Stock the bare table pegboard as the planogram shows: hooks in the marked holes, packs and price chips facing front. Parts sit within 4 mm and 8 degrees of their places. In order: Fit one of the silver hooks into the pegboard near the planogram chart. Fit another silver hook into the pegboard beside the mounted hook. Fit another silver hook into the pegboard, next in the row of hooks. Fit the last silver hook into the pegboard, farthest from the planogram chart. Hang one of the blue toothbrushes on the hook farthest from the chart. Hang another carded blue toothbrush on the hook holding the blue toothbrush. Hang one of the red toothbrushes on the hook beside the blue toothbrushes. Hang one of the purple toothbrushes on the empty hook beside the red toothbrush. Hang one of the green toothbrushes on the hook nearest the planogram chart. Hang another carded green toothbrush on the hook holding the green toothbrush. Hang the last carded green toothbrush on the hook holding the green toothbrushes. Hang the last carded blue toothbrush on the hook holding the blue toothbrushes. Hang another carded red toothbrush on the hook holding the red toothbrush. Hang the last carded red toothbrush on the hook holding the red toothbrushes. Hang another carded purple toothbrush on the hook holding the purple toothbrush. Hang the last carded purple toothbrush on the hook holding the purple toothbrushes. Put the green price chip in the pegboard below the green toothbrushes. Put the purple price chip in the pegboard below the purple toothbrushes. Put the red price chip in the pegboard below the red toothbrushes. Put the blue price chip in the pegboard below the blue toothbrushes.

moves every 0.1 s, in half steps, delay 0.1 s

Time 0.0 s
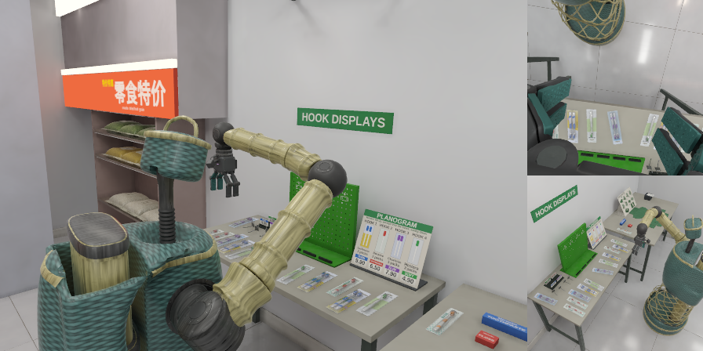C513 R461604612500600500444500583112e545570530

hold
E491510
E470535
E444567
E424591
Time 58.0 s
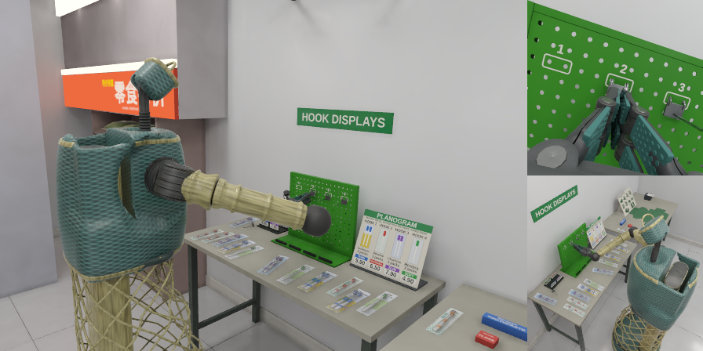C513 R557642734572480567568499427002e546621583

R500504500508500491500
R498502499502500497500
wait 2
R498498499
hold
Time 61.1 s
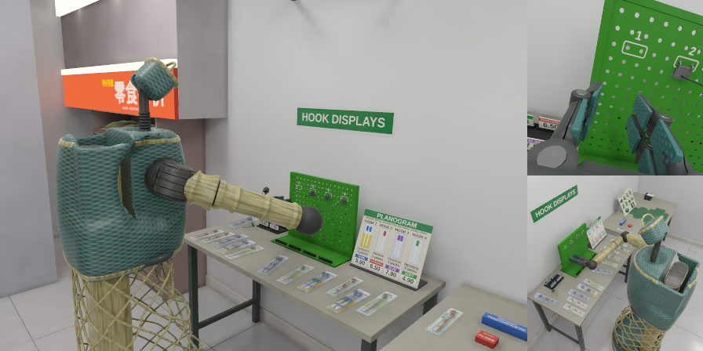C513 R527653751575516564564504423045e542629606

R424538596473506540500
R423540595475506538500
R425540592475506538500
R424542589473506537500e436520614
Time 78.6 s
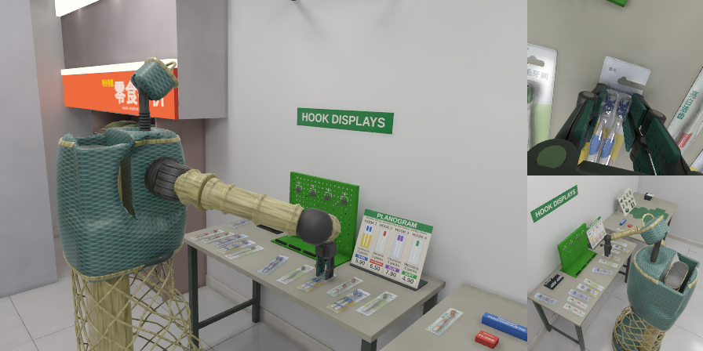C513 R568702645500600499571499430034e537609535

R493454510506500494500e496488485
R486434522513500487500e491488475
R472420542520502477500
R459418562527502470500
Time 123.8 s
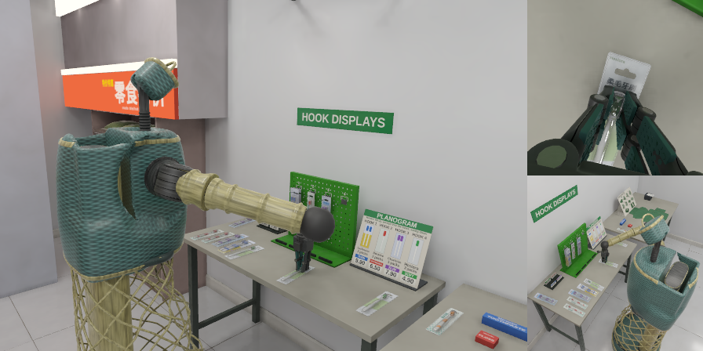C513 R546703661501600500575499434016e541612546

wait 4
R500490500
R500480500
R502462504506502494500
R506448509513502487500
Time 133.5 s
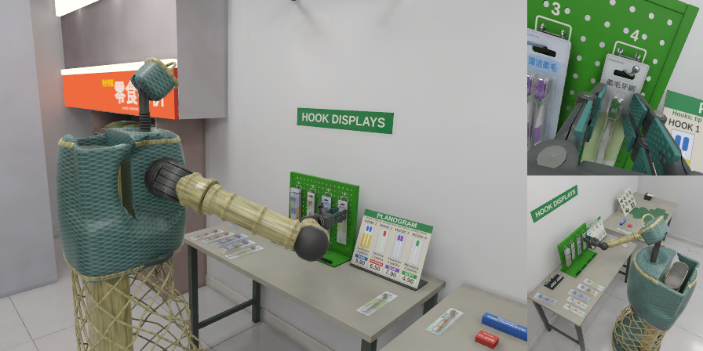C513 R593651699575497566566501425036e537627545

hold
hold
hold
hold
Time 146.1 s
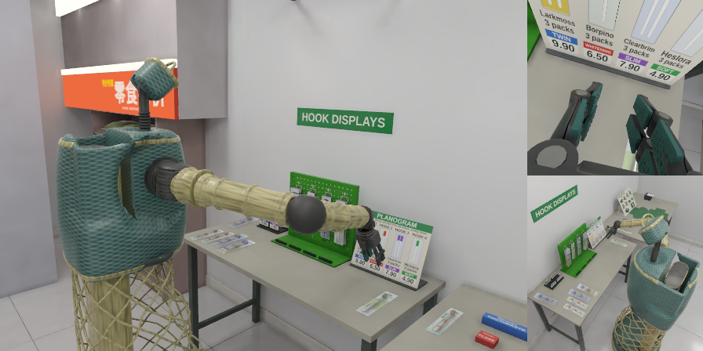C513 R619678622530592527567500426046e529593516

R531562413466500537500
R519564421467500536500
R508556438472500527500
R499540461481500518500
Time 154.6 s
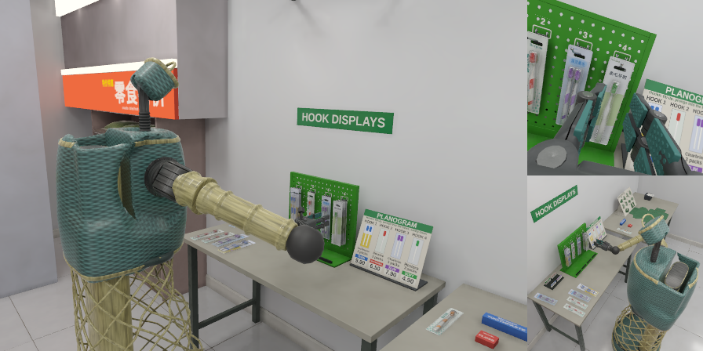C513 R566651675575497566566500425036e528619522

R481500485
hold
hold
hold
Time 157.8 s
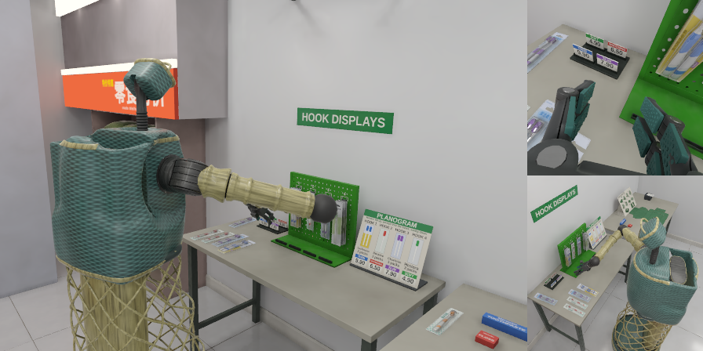C513 R500674743530574561581513443065e556618614

R440546504457510529500
R442546500456510527500
R442546496456510527500e482518577
R442546493456512527500e480524571
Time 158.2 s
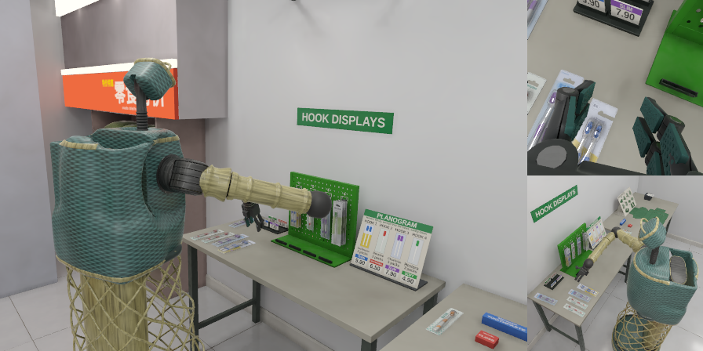C513 R489683743518592536575511435065e554619628

R446546488456512525500e480524564
R454542485461510521500e479522555
R468530488471506515500e484518537
R482518491482504510500
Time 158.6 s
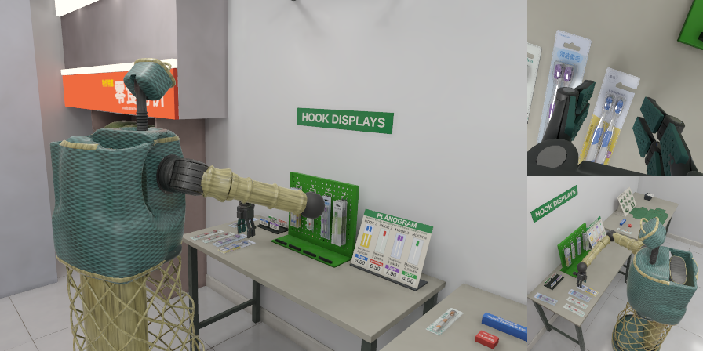C513 R478692741503600506569502427065e550624641

R489508495
hold
R500500500
hold
hold
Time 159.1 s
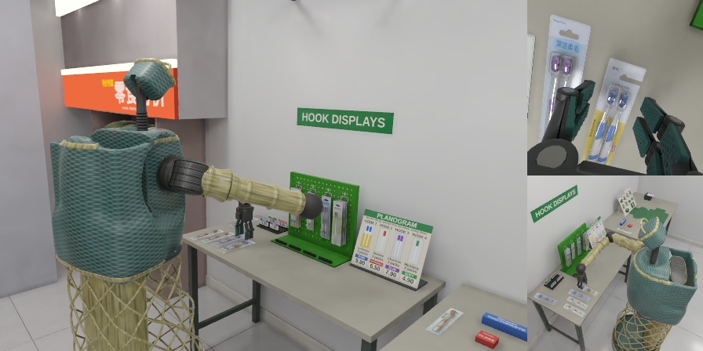C513 R476694740500600501568501427065e548625644

hold
R501510497497502499500
R502522496497502499484
R502532496
R501534497
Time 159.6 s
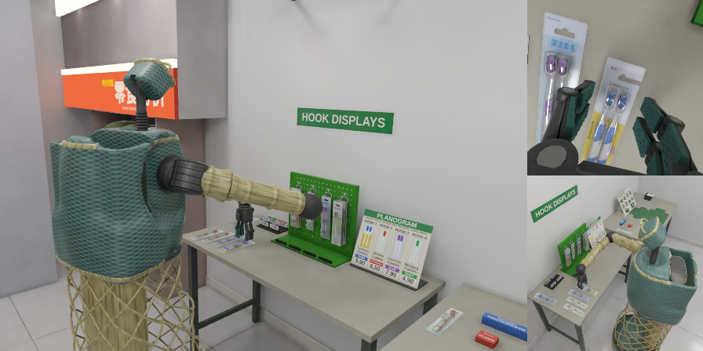C513 R476696739500600499567499426063e548626644

R499528498
R500518500
R500508500
hold
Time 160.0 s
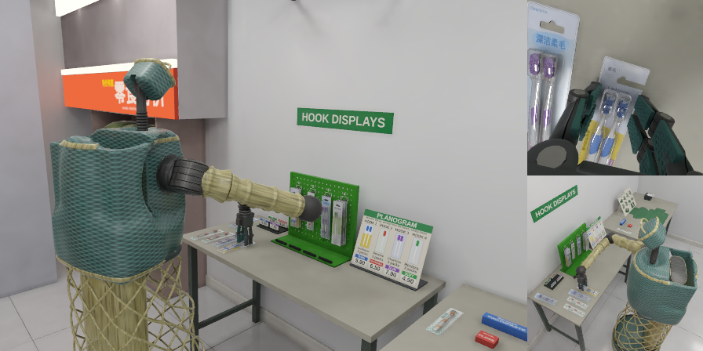C513 R477702739500600499567499426049e548628644

R499500498500500500484
hold
hold
hold
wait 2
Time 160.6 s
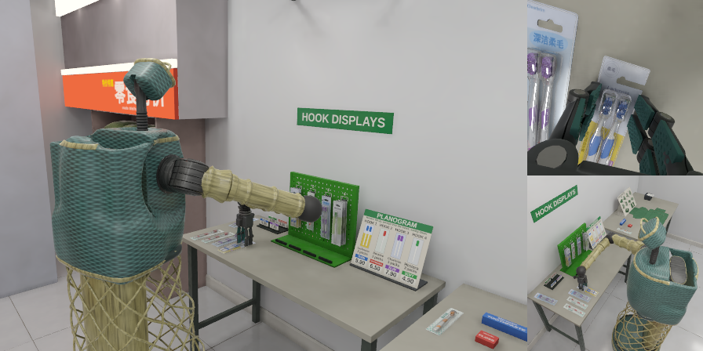C513 R477703739500600499567499426049e548628644

hold
R498498501500500500497
hold
hold
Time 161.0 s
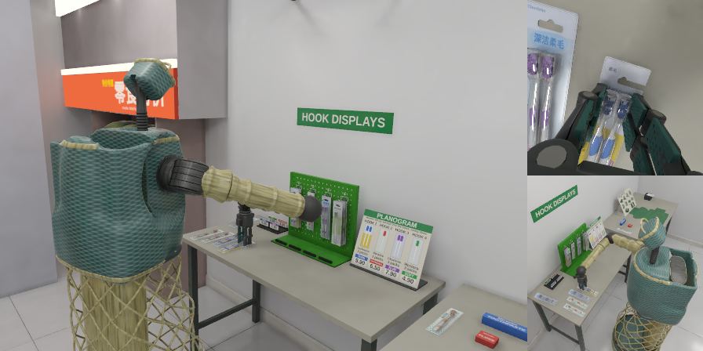C513 R477703739500600499567500426034e548628644

R500500500
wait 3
R500490500
R500480500502500499500e502496499
R505462504506500494500e505488497
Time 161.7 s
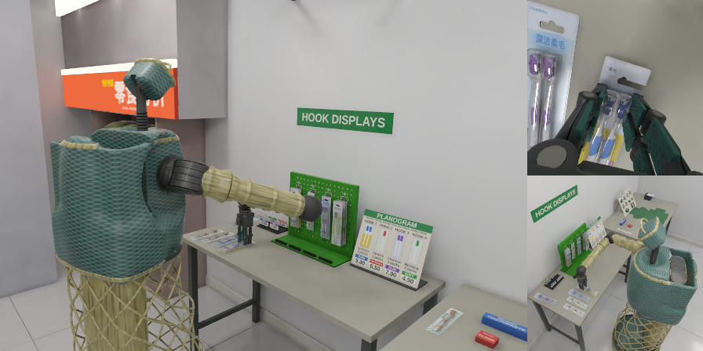C513 R477701739500600500567500426034e548628643

R513446508512500485500e508478497
R526434514522500475500
R537432516530500465500
R544432516535500459500
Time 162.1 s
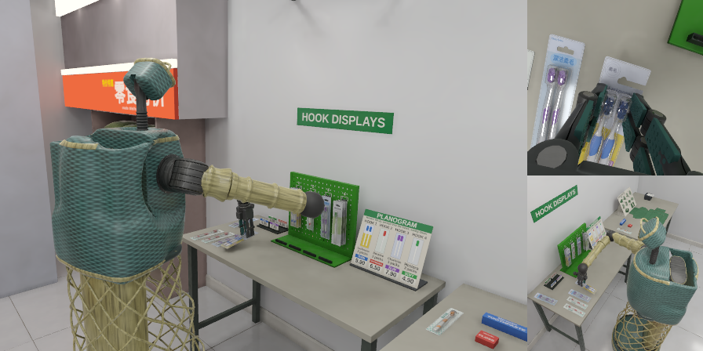C513 R482688741518597515567499426034e550621642

R548432514537500458500e512474482
R554434509537500458500e513480472
R559436506537500458500
R560440503537500458500
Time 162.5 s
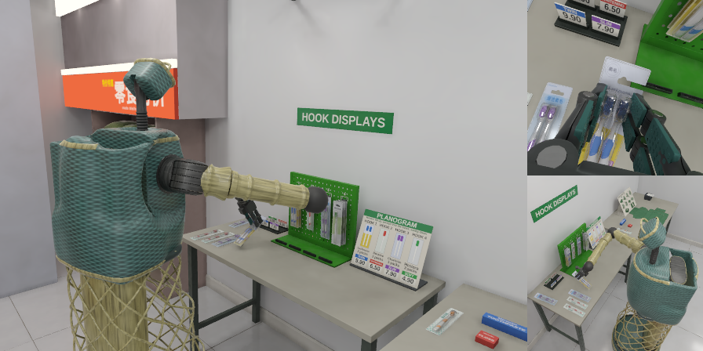C513 R493675744542582538567499426034e552617638

R560442500537500458500
R564442498537500458500
R564444495537500458500
R567446491539500457500
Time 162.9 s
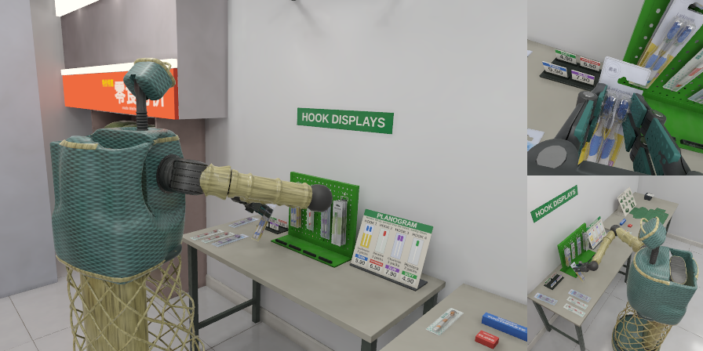C513 R506662744563552557567500426034e555613630

R567448491539500457500e506506448
R567450491537500458500e505504451
R565454493534500460500e504500456
R557466498526500470500
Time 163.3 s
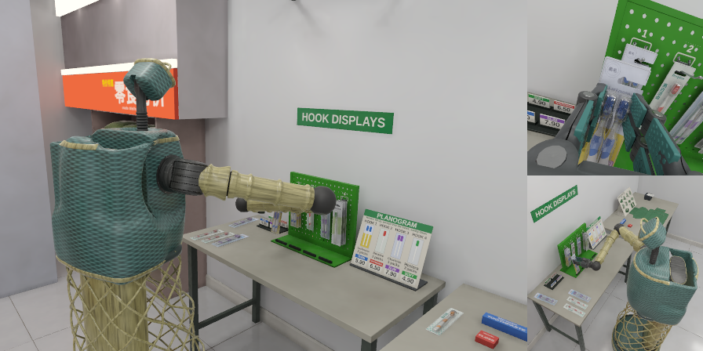C513 R521650742574514566567500426034e557612619

R545480506517500479500
R529490512
R518496512
hold
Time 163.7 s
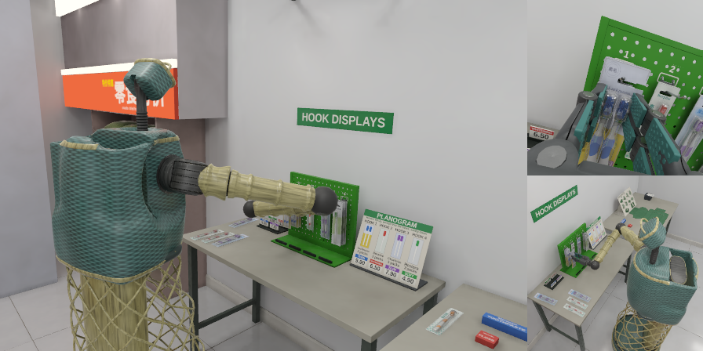C513 R529646743574497567567499426034e557611615

R501500502
hold
hold
R498500501502500499500
hold
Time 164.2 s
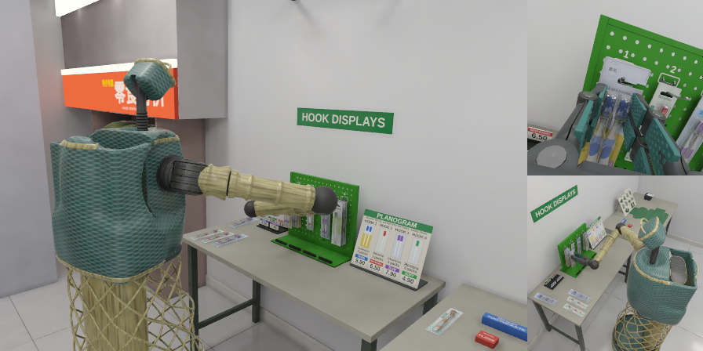C513 R530646744574497567567500426034e557611615

R499500503
R503500505500502500500
R508500509
R511500509
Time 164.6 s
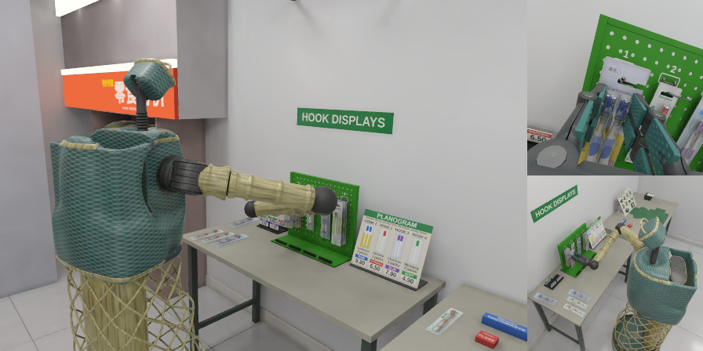C513 R531647745575497566566500425034e557611616

R511500509
R509500510
R508502509
R509506506
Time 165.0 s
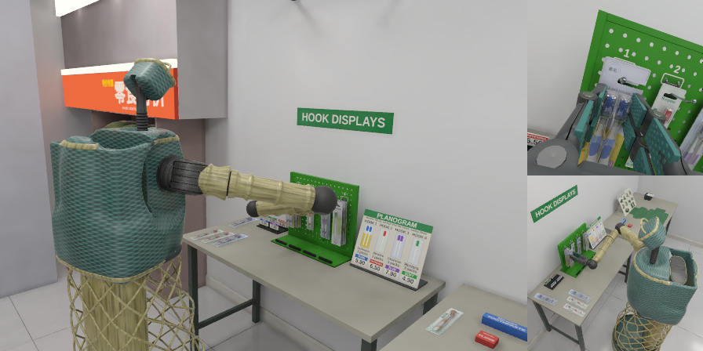C513 R533647747575496566566500425034e557611616

R506506506
R503504505
hold
hold
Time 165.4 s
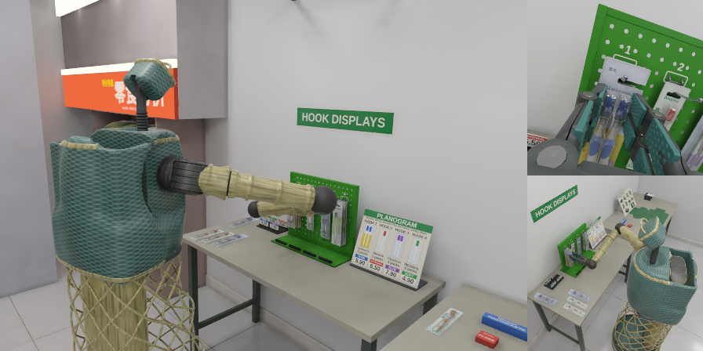C513 R535648748575497566566500425034e557611617

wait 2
R501500502
R505500504
R506502506
R503502505501500497500
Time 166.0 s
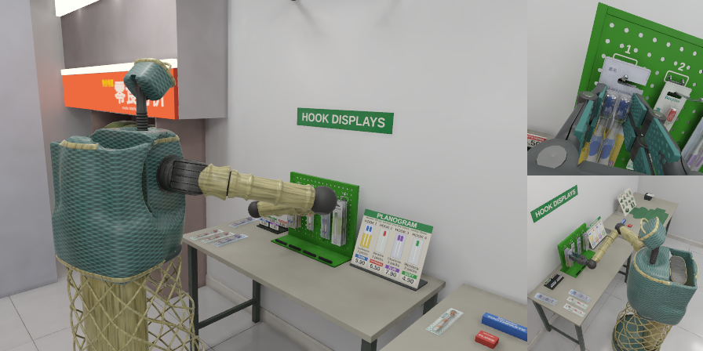C513 R535648748575497566566500425034e557611617

hold
R500500500500500500520
R500498500
hold
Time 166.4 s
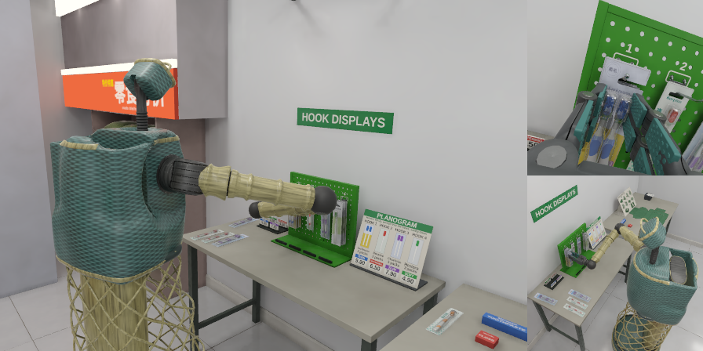C513 R536649749575496566566499425050e557611617

hold
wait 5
R498500501
hold
hold
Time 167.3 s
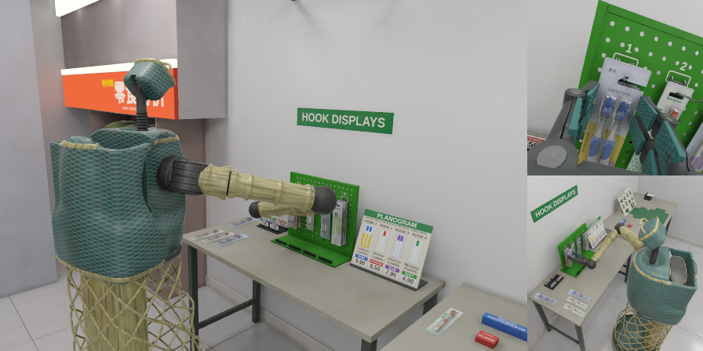C513 R536648749575496566566499425054e557611617

hold
R486498490
R469500482498500501500
R444508482492500510500
R424518491482500519500
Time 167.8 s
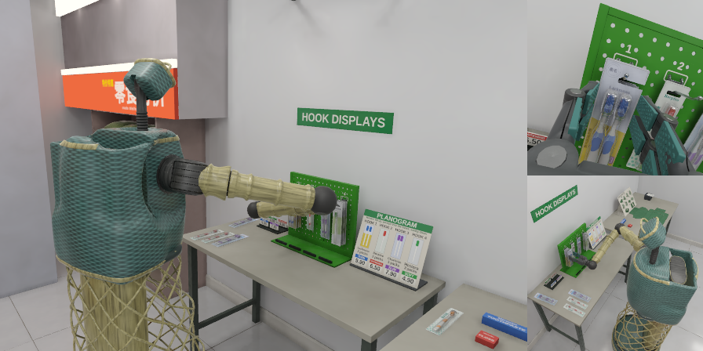C513 R533649747575497566566499425054e557612617

R410528513474500530500
R404536533467502537491e485516582
R402542544464500539500e480516593
R403546546463500542500e478516592
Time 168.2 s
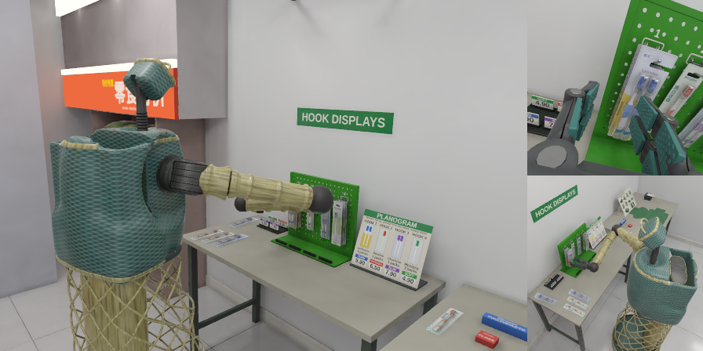C513 R512656750572529563566499425050e554615634

R405544545463500542500e470518595
R405544545463500542500e468518592
R405546545463500542500e464522587
R404548543463498542500e459526583
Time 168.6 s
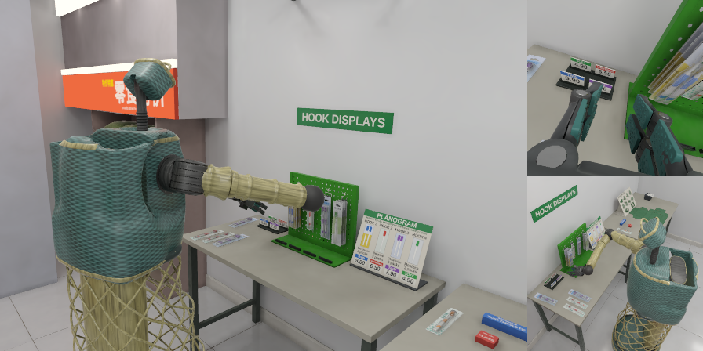C513 R491666760557565550566499425045e547619654

R403552539463498542500e458528577
R405554535463500542500e453538570
R406556532463500542500
R410560527466500542500
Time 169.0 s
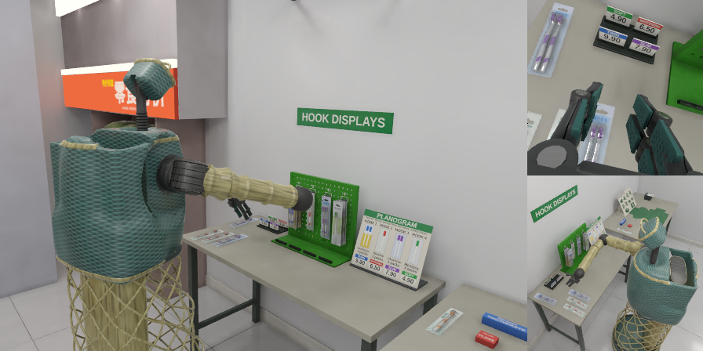C513 R473676767536588531567499426045e539625667

R416564515466498540500
R426562504470498537500
R446550498477500527500
R469532497485500517500e480532506
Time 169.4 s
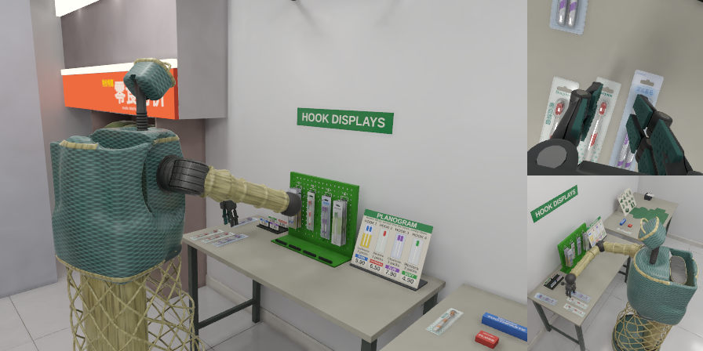C513 R453691771505600505568500426045e527636678

R486514497494500509500
R496504498
hold
hold
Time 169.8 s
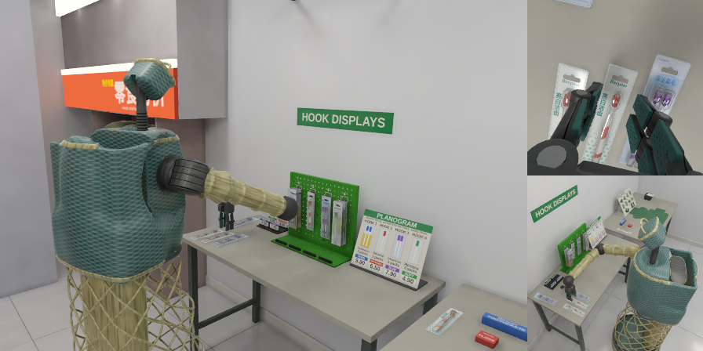C513 R450693771500600500568500426045e526638678

R500500500
R502500499
hold
R503500498
hold
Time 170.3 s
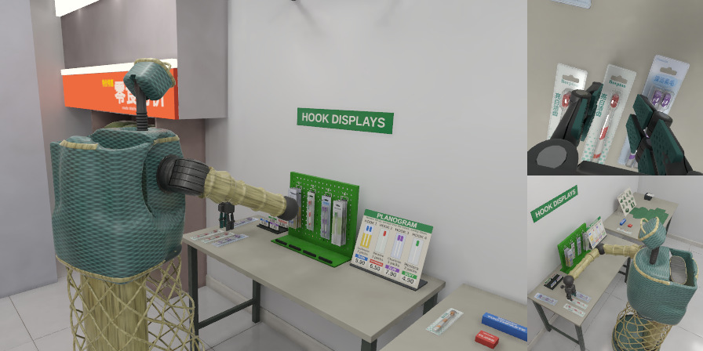C513 R450693771500600500568500426045e526638678

hold
hold
R495512496
R491524494500500500484
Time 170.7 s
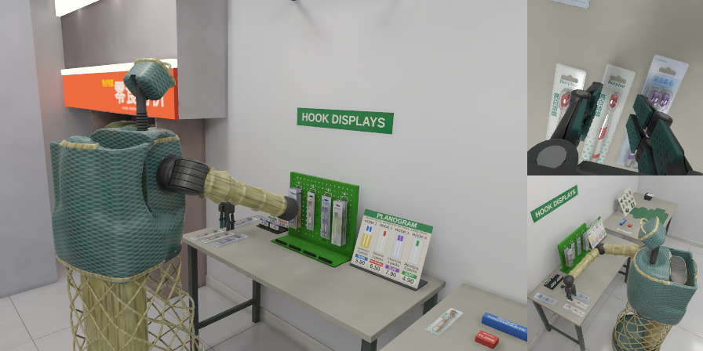C513 R451694770500600500568500426045e527638677

R491534494
R495534496
R498530497
R499520498
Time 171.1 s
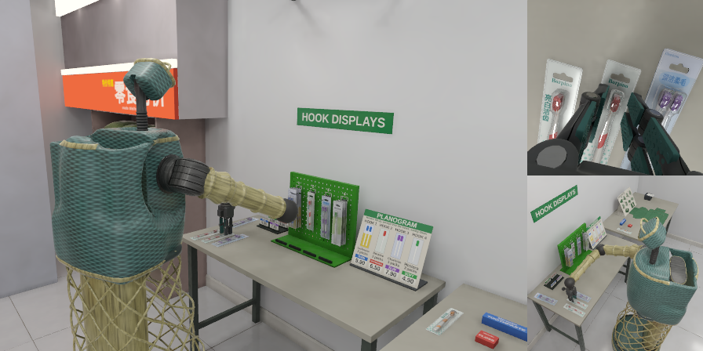C513 R449702769500600500568500426029e526642676

hold
R498502501
R498500501500500500484
hold
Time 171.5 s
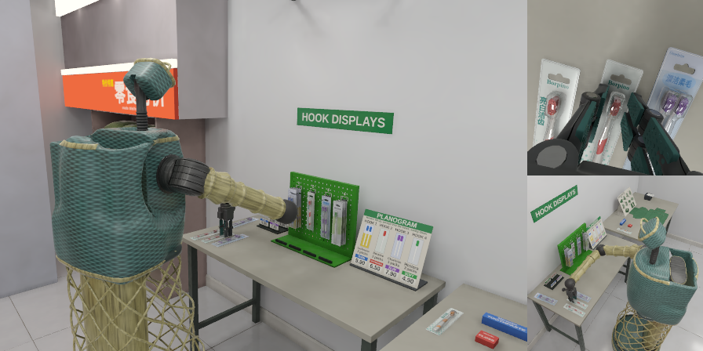C513 R449703769500600500568500426029e526642676

hold
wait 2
R502498499500500500497
hold
R500500500
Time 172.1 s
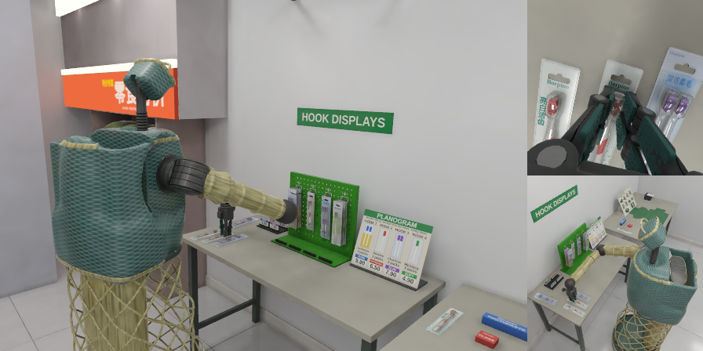C513 R449703769500600500568500426015e526642676

hold
hold
hold
R497498499
hold
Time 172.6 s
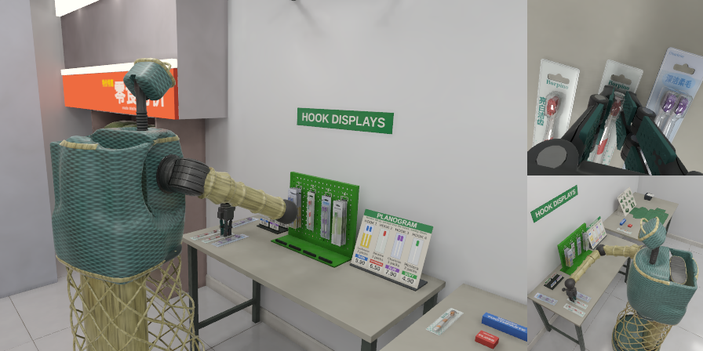C513 R449703769500600500568500426015e526642676

hold
R498500501
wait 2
R500490500
R503478501e501496502
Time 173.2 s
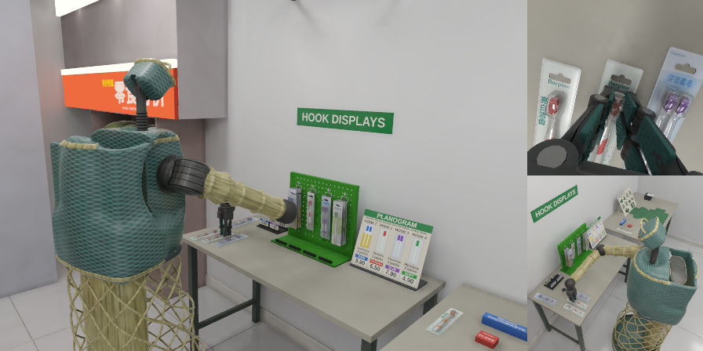C513 R449703769500600500568500426015e525642677

R513456501506500494500e511484498
R528438498510502486500e522468493
R552426491519502478500e537452480
R575422483528500469500e551444461
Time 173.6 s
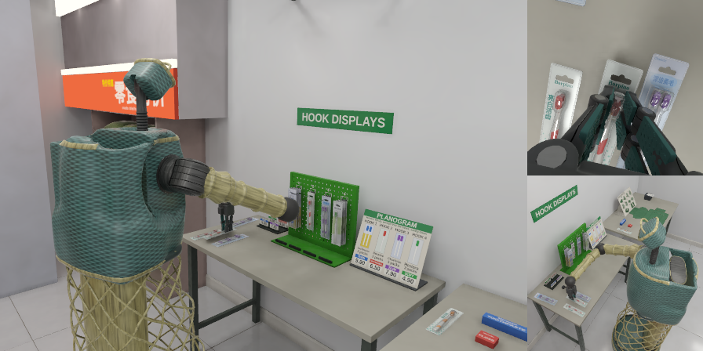C513 R452694769505600504567500426015e528638676

R591426467531500464500e559446441
R595434455531500464500e560448428
R598442449531500464500e558456415
R600444445531500464500e553462407
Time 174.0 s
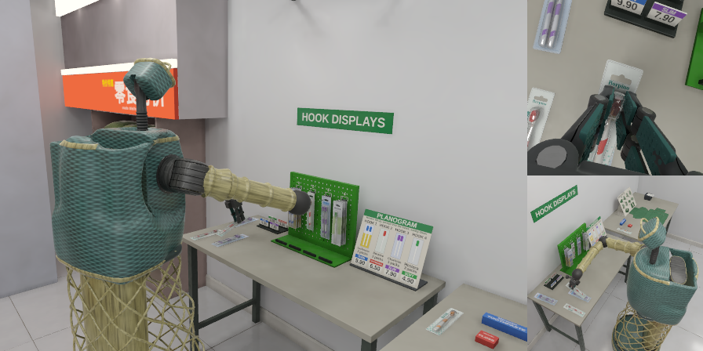C513 R471678763529592526567500426015e540626664

R600448440531500464500
R600452437533502463500
R602454436532502462500
R599456436530502463500e532478382
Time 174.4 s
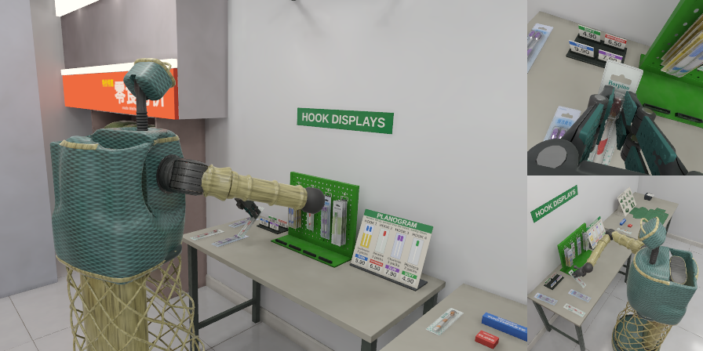C513 R495665748554569549567501426015e553616635

R599458436531500464500
R601460435533500463500
R602460436533500463500
R600462437533502463500
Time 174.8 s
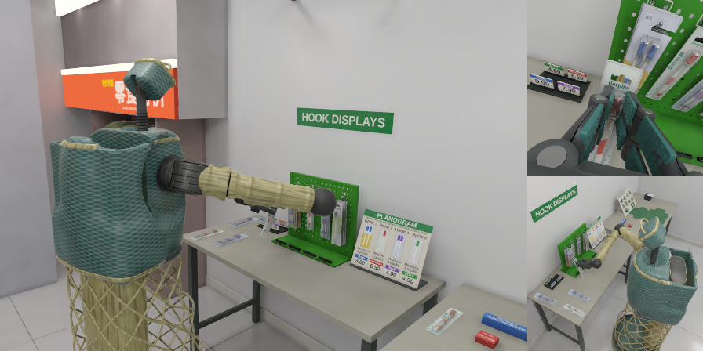C513 R515657736567542561567501426015e557613614

R602464444533502463500
R601468454530500465500e491486397
R587478475523500473500e492494431
R569488495515500483500
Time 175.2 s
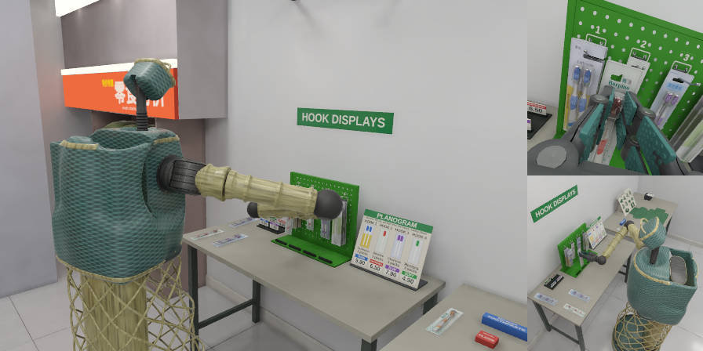C513 R537649724574508567567501426015e557608589

R543496510509500492500
R521498510
R506500506
hold
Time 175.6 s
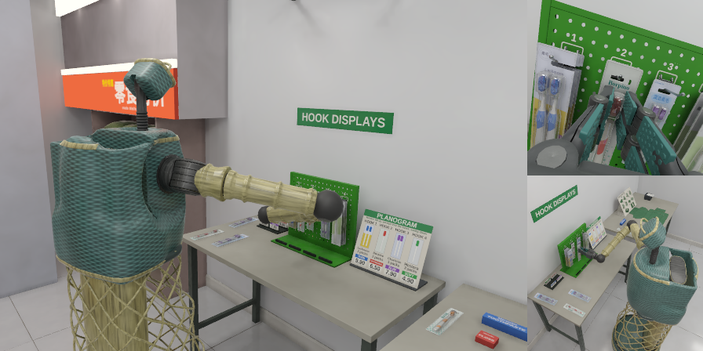C513 R547647724574497567567502426015e556607585

hold
R498500504
hold
R499498503
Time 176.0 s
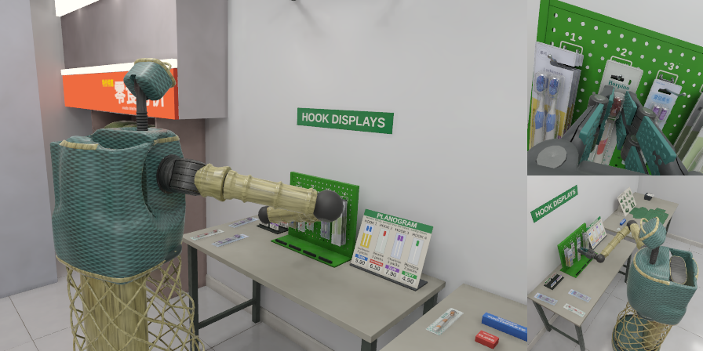C513 R547647724574497567567502426015e556608585

R502498503
R506500508
R508500512
R509500513
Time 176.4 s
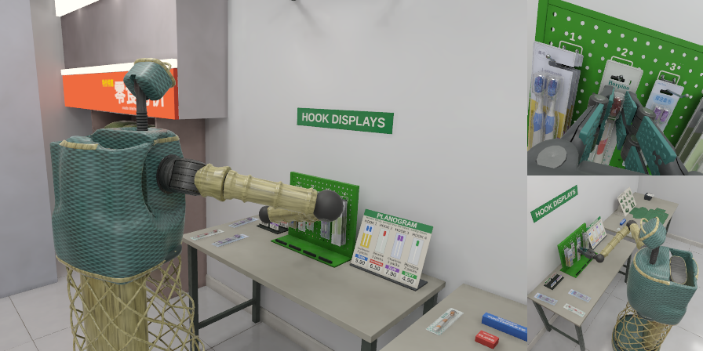C513 R548647726574497567567502426015e556608586

R509498510
R508500509
R510502508500502500500
R512504511
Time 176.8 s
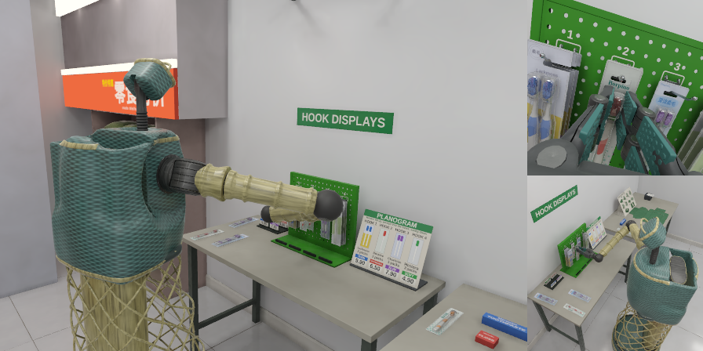C513 R551647728574497567567502426015e556608588

R517504518
R518504517
R514502514
R509500510
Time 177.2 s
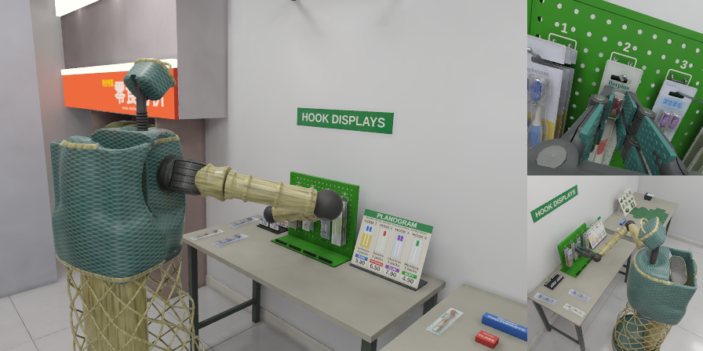C513 R554648731575497566567502425015e557608589

hold
R500500500
R498500501
hold
hold
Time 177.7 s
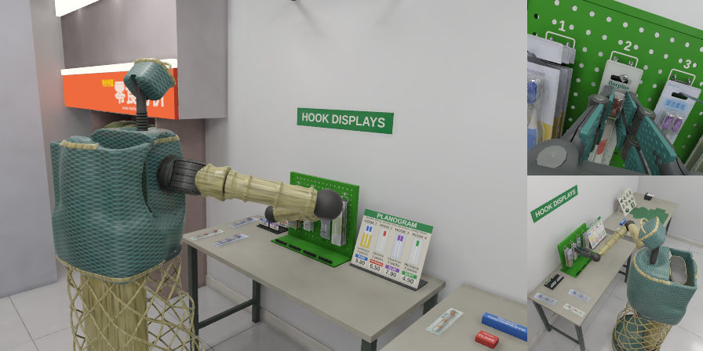C513 R555648732575497567567502425015e557608590

R501500502
R503502505500498500500
R505502504502498499500
R504502502
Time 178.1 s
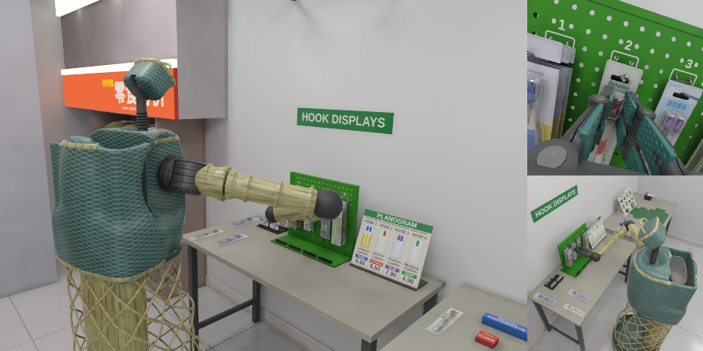C513 R556649733574497567567502426015e557608591

hold
R498498501500500500520
hold
hold
